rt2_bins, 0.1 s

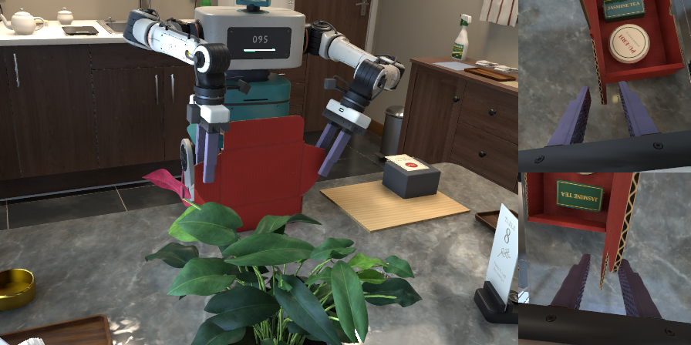R 608 -280 175, 0 -5 -100, 99 10 0, 42. L 576 22 149, 5 -45 -89, -99 -10 0, 42. Base. Camera 1671 -544 660, -86 32 -40, 33 94 5

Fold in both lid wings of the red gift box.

0 128 128 128 128 128 128 251 128 128 128 128 128 128 250 128 128 128
